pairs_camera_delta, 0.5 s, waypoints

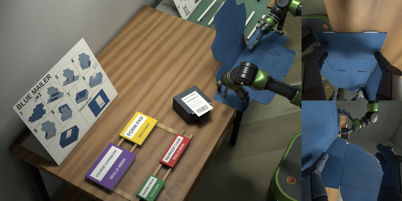R 480 -285 2003, -61 60 -52, 14 -56 -81, 118, tips 0 -68 145, 12 67 147, -12 67 147. L 351 -23 1884, 20 49 85, -79 -43 43, 115, tips 0 67 146, 12 -63 148, -12 -67 147. Base. Camera 1444, 0 -65 -76

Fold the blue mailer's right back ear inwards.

R: position x=+13 y=-8 z=+2 rotation rx=-0.4 ry=-1.3 rz=-2.4 grip=+1 thumb thumb_x=+0 thumb_y=+0 thumb_z=+0 index index_x=+0 index_y=+1 index_z=-1 middle middle_x=+0 middle_y=+1 middle_z=-1 | L: position x=+7 y=+11 z=+14 rotation rx=+1.1 ry=-0.6 rz=-0.5 grip=+8 thumb thumb_x=+0 thumb_y=+5 thumb_z=-1 index index_x=+0 index_y=-8 index_z=-1 middle middle_x=+0 middle_y=+0 middle_z=+0 | base forward=+0 left=+0 turn_left=+0.0
